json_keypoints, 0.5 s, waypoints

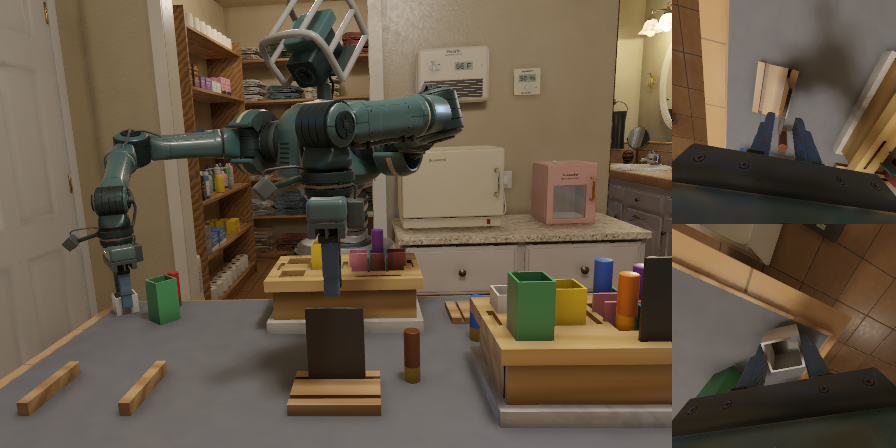R 513 -232 36, 0 1 -100, -47 -88 -1, 43. L 612 331 164, 0 0 -100, -91 -41 1, 26. Base. Camera 1169 648 365, -86 -48 -18, -48 88 -4
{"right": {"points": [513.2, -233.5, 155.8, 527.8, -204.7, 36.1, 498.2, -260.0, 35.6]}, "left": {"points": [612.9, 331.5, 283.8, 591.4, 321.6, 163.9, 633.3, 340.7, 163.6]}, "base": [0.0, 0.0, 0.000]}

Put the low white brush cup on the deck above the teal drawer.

{"right": {"points": [495.1, -198.4, 238.7, 506.3, -172.9, 119.0, 485.9, -221.5, 118.4]}, "left": {"points": [612.7, 331.4, 284.1, 591.1, 321.6, 164.2, 633.1, 340.6, 163.9]}, "base": [0.0, 0.0, 0.001]}
